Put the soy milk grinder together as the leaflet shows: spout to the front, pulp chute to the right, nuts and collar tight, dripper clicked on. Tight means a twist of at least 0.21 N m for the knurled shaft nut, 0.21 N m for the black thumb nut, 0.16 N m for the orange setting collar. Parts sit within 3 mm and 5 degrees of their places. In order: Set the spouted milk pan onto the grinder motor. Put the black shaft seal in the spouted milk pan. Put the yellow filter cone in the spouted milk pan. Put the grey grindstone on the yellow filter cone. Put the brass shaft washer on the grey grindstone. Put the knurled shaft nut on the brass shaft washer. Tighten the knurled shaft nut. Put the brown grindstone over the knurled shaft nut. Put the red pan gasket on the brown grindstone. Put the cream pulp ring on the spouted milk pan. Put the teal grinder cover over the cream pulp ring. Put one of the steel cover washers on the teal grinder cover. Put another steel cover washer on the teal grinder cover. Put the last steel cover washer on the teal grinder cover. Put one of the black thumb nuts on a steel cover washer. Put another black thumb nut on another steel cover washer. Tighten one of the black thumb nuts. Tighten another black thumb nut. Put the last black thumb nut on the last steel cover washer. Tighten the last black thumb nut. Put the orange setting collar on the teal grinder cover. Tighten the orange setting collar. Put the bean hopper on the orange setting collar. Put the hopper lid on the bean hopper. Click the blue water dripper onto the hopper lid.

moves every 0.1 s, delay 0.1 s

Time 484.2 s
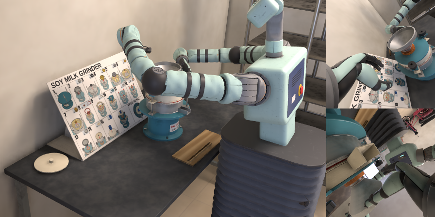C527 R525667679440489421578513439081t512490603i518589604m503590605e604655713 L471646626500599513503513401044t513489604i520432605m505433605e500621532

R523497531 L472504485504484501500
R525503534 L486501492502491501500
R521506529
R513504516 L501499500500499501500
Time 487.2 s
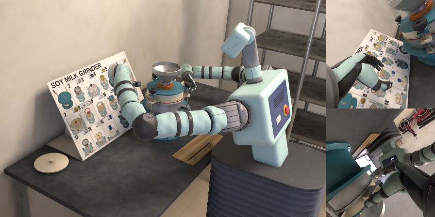C527 R535699695440489421578511439081t512490603i518589604m503590605e613690726 L460680621497599516522517404044t513489604i520432605m505433605e492661527

R502512499501500501500e500526507 L502512499e493524502
R503506498e501524507 L502506499e493521503
Re499514504 L502499498501500501500e496512502
R502496499 L503496498
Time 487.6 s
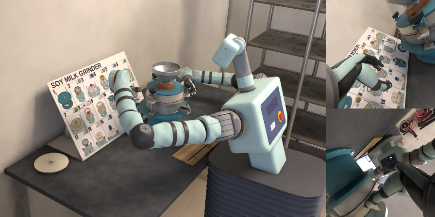C527 R535703695440489421578512439081t512490603i518589604m503590605e614699729 L460684621496599517522517404044t513489604i520432605m505433605e490669526

R502496498500499501500 L502496498
R502500498
hold
hold
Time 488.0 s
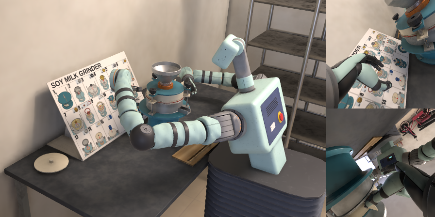C527 R536702695441489420579513440081t512490603i518589604m503590605e614699729 L461683621496598517522518404044t513489604i520432605m505433605e490668526

L501500500t500502501i499498501m500503499
Lt500508501i498491501m499515492
Lt501513501i496487501m499527477
Lt501515499i496483498m500526463
